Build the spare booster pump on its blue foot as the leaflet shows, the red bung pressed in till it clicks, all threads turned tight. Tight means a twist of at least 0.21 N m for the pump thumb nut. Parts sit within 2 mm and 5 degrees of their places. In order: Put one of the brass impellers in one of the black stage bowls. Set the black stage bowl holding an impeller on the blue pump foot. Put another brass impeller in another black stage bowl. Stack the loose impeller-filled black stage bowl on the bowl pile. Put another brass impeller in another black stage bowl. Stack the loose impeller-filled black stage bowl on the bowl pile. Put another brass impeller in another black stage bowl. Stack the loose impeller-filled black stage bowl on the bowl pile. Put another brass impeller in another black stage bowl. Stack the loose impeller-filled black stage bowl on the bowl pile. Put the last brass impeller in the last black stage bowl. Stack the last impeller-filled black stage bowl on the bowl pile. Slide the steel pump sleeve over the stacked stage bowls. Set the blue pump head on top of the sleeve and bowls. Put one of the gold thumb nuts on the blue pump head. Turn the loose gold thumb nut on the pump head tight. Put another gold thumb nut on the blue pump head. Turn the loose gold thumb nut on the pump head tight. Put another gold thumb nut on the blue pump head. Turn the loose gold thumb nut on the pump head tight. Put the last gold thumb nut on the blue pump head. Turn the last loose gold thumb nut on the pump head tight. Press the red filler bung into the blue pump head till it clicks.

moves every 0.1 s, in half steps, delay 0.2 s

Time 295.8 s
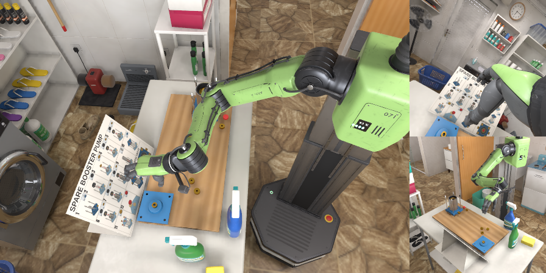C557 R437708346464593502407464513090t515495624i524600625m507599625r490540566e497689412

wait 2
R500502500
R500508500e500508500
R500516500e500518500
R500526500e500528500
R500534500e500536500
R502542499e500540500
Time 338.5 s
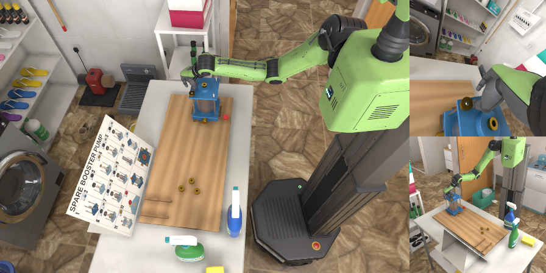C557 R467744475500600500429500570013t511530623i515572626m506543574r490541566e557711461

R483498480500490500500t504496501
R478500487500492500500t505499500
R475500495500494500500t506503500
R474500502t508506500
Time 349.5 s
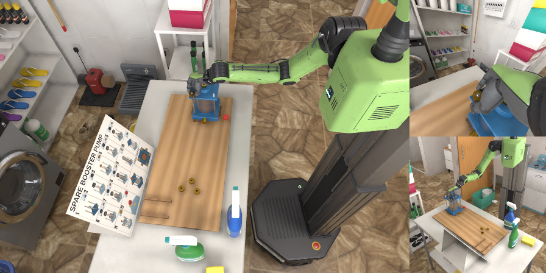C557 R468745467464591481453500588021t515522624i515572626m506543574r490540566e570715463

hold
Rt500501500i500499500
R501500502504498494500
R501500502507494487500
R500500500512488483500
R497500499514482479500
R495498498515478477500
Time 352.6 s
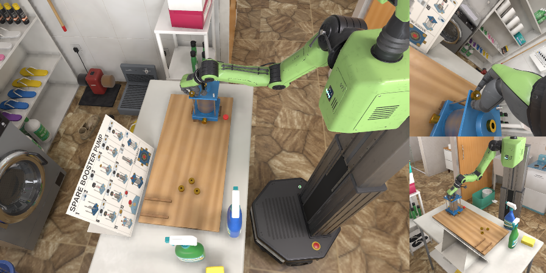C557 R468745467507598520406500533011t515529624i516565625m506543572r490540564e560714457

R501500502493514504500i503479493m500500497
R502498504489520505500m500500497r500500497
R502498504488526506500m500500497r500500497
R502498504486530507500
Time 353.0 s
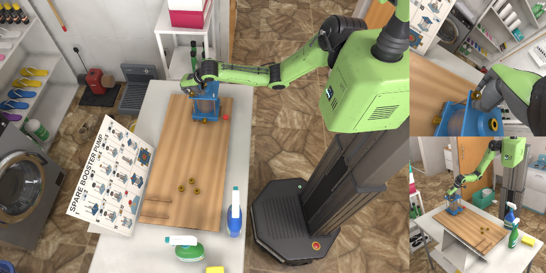C557 R468745467507599515408500540010t513529624i516565625m506543569r490540561e559714457

R503498505485532510500m500500497r500501498
R504498504484532513500
R504500504484530513500
R504500504484530513500t507520494m500501498r500501499
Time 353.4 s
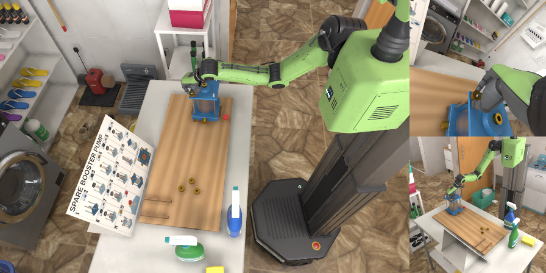C557 R468745467502600503419500559010t513529624i516565625m506544565r490541558e559714458

R504500504485528514500
R506500504486528516500
R506500504485528519500t508521493m500501499r500501499
R506500504485526519500
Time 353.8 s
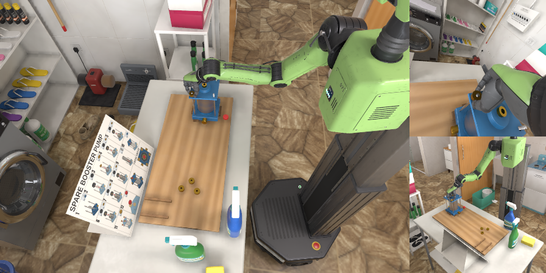C557 R468745467491599492433500575011t512529624i516565625m506544563r490542557e562714459

R508500503486524521500
R509502504487520522500
R509502504488516520500t510520493
R509500504491510513500
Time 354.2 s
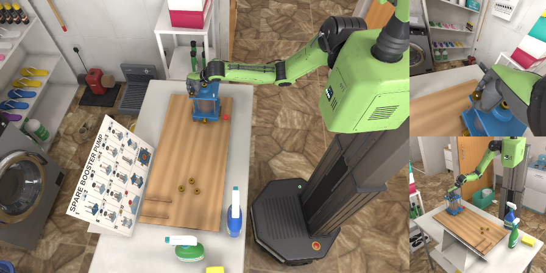C557 R468745467474595484448500585010t513530624i516565626m506545562r490543556e566715461

R506500504496506509500
hold
Rt504520494
R502500499500500500500
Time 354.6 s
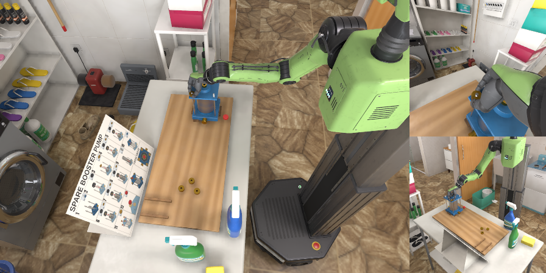C557 R469745468464591481453500588011t516530624i516565625m506545562r490543556e571715463

hold
Rt502515496i501485496
Rt501504499i501496499
Rt500499500i500501500
Rt501498500i501502500
Rt500497500i500503500
R500500500t500495500i500504500m500500501
Rt499495500i499505500m500499505r500498505
Ri499505500m500499506r500497506
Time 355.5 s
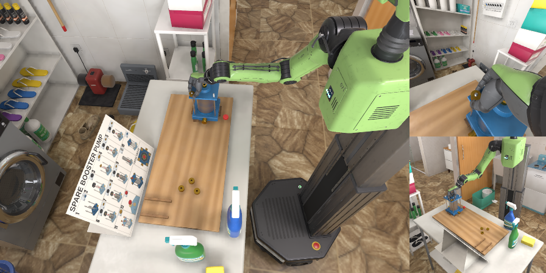C557 R469745468464591481453500588015t517527624i516568626m506545562r490543556e571715464

Rt499498500i499505500m500500506r500498507
Rm500500506r500500505
Rm500500505r500500504
Rm500499504
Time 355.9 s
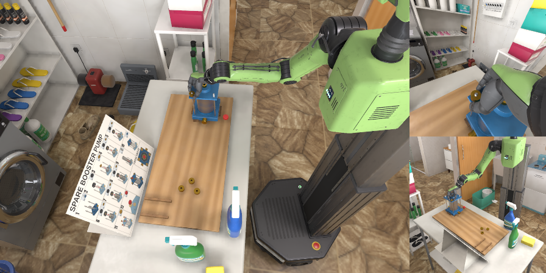C557 R469745468464591481453500589021t516522624i515573626m506544568r490540562e571715464

Ri500498500
hold
Ri500497500m500500501
Rt500501500
R499498498504498494500t500505499i500494499m500500499r500500499
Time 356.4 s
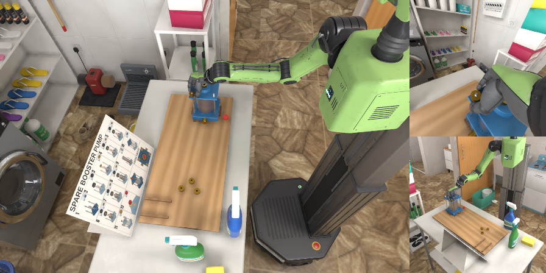C557 R469745468464591481453500588022t515522624i515574626m506543574r490540566e571715464

R499498498505494488500t500510498i501490498m500500497r500500497
R496498497510488484500t500499500i500498499m500500501r500500501
R495498498512484480500i500503501m500500502
R495498498513480478500r500500502
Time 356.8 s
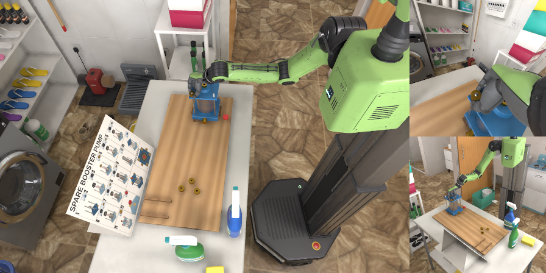C557 R469745468472595484449500586013t515527623i516567624m507543572r490540564e568715462

R496500497514478479500
R496498497515476481500
R496498497515474481500
R496498497514474484500
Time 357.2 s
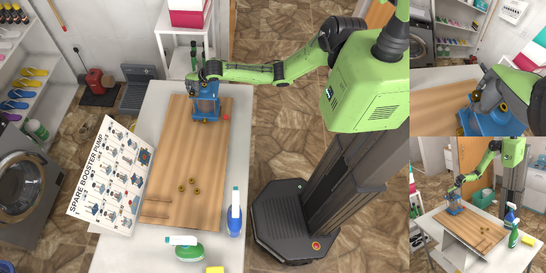C557 R469745467487599490438500579020t515522624i515572626m507543575r490540566e564714460

R498500496515472486500
R498500496514472488500
R498500496514472488500
R498500496515470490500
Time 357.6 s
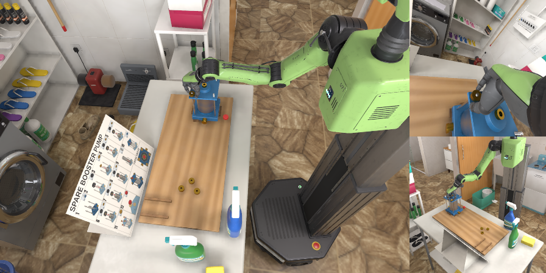C557 R469745467501600501422500562020t515522624i515572626m507543575r490540566e560714459

R498500496515470490500
R500500496516472492500
R500500496514472493500
R500502496515470495500
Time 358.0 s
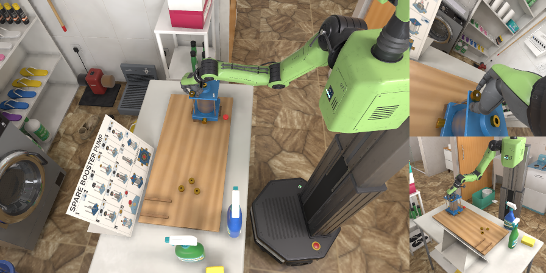C557 R469745467506599512411500546020t515522624i515572626m507543575r490540566e559714458

R500502496515470495500
R501502497515474495500
R501502497512478496500
R501502497508486498500
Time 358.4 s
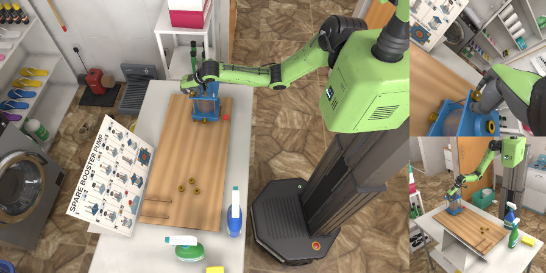C557 R469745467507597524403500526020t515522624i515572626m507543575r490540566e560714457

R500500500504492500500t499500501
hold
hold
R500502500t500502500i500498500
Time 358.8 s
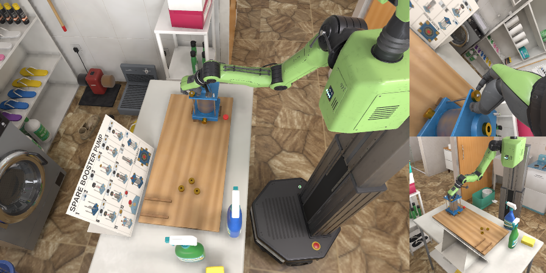C557 R469745467505595530401500516020t515522624i515572626m507543575r490540566e561715457

Rt500510500i500489500
Rt501506499i500495499m500500499
Rt502513497i501489497m500500498r500501498
Rt503517494i503482494m500500497r500500497
Rt503521493i503479493m500500497r500500497
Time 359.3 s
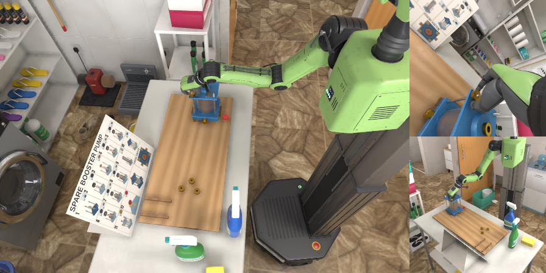C557 R469745467505595530401500516013t514527625i515567626m507543574r490540566e561715457

Rm500500497r500500497
R500500500498502501500i503478493m500500497r500500497
R500500500496508500500t501513497i502485496m500500497r500500497
R498500501492514502500t500507499i501490498m500500497r500500497
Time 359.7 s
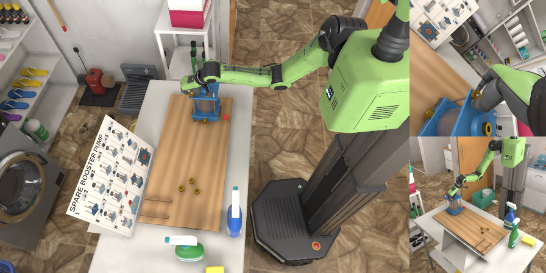C557 R469745467505595530401500517010t515530624i515566625m507544570r490540562e561715457

R499500503488522504500m500500497r500501497
R502498504485526505500t502510497i502490497m500500497
R502500504485528505500t503509498i502491498m500500497r500501498
R500500504485528505500t504511497i502489497m500500497
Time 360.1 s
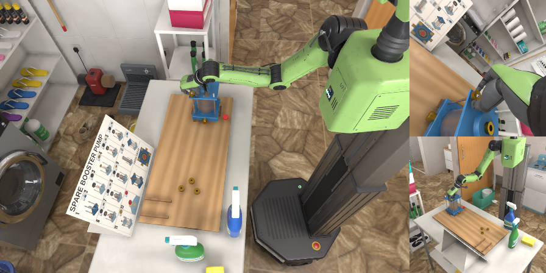C557 R468745467507597524404500527011t513529624i515566625m507544567r490541559e560715457

R502498504486530507500t504513496i501487496m500501498r500501498
R502498504484530508500t505515495i501485495
R502500504485528510500t506517495i502483495m500501499r499501499
R504498504485528510500t507519494i502482494
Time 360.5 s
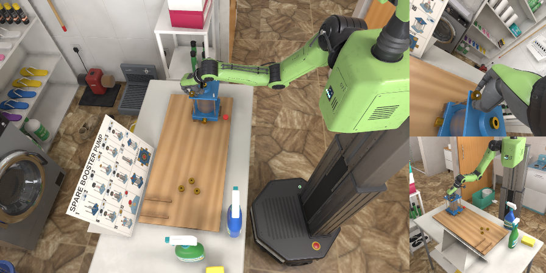C557 R468745467505599510413500549010t512530624i516565625m507544563r490542556e559714458

R504498504486528512500t508521494i502481494
R504500504488526511500r500501500
R504498503489524510500t510520494
R504500503490518507500
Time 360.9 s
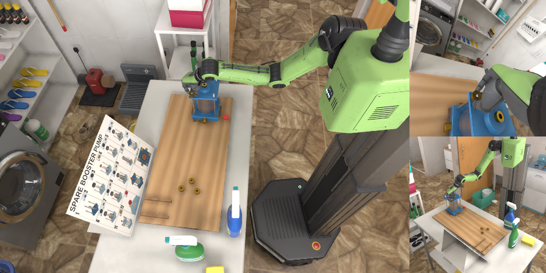C557 R468745467499600500423500564010t510530623i516564625m507545563r489543556e560714459

R504500503494512505500
Rt512520493
hold
R504500503500502500500
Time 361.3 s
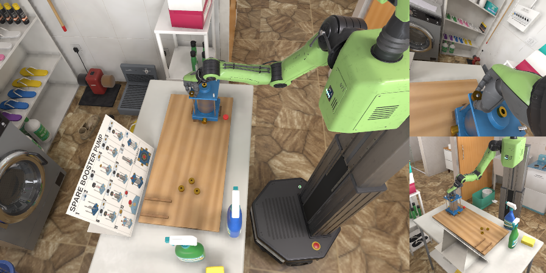C557 R468745467493599493432500573010t509530623i516565625m507545563r490543556e561714459

Rt513520493
Rt513519494i502482494
Rt506509498i501491498
Rt499500500i500501500
Rt499498500i500502500
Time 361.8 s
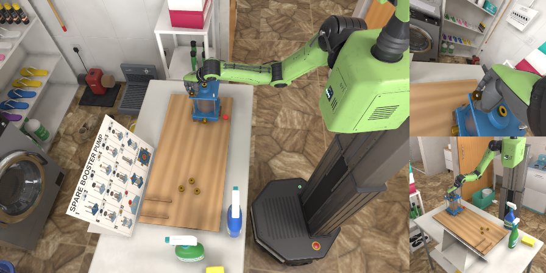C557 R468745467492599493432500574010t510530623i516565625m507545563r490543556e562714459

Rt500497500i500503500
Rt500496500i500503500
Rt502494500i500504500m500499503r500499503
Rt504494501i500505500m500499506r500497506
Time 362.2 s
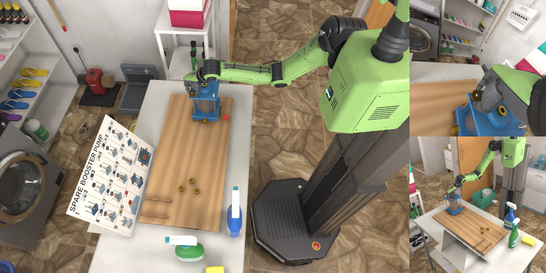C557 R469745467492599493433500574014t509528623i516568625m507545563r490543556e562714460

Rt505496501i500502500m499500507r500497506
Ri499500500m499500506r500498506
Rm500500506r500500505
Rt502500500m500499504
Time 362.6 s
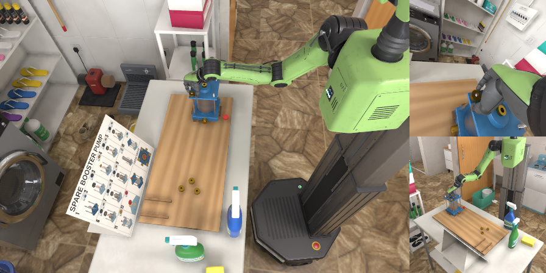C557 R469745468492599493433500574021t513522624i516572625m506544569r490540562e562714460

Rm500500502
Rt502500500m500500501
Rt501500500
hold
R499498498502496499500t499501500
R499498498504492496500
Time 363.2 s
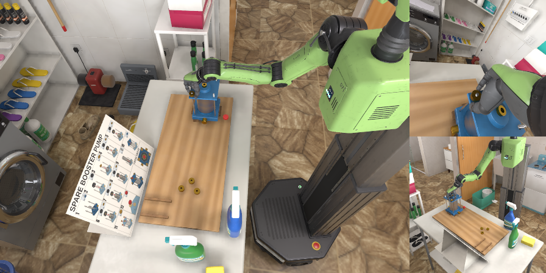C557 R469745467492599493433500574021t516522624i515572625m506543574r490541566e562714460

R499500498507486492500
R498500496512478487500
R496500497514472488500
R496500497514470488500
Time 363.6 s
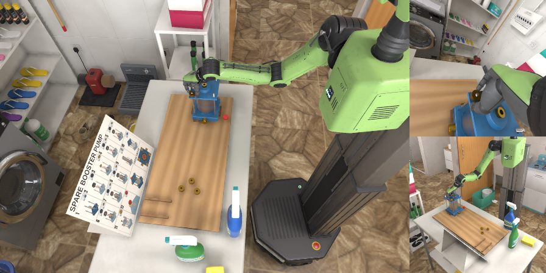C557 R469745467498600498425500566020t515523624i515572625m506543574r490541566e560714459

R498500496515470490500
R500500496515470490500
R500500496516470492500
R500500496516468492500
